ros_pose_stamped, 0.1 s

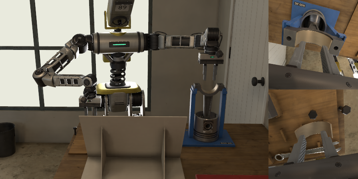R 344 -182 80, 0 -1 -100, -16 -99 1, 33. L 515 390 325, 0 0 -100, -18 -98 0, 34. Base. Camera 1928 -198 737, -94 15 -30, 15 99 0
right_pose: {position: {x: 0.3437, y: -0.1824, z: 0.0799}, orientation: {x: 0.997, y: -0.083, z: -0.001, w: 0.004}}
right_gripper: {position: 0.0329}
left_pose: {position: {x: 0.5147, y: 0.3903, z: 0.3252}, orientation: {x: -0.996, y: 0.088, z: 0.002, w: 0.001}}
left_gripper: {position: 0.0340}
base: {forward: 0.0000, left: 0.0000, turn_left: 0.000}

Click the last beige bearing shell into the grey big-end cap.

right_pose: {position: {x: 0.3434, y: -0.1828, z: 0.0790}, orientation: {x: 0.997, y: -0.083, z: -0.001, w: 0.003}}
left_pose: {position: {x: 0.5147, y: 0.3904, z: 0.3251}, orientation: {x: -0.996, y: 0.088, z: 0.002, w: 0.001}}
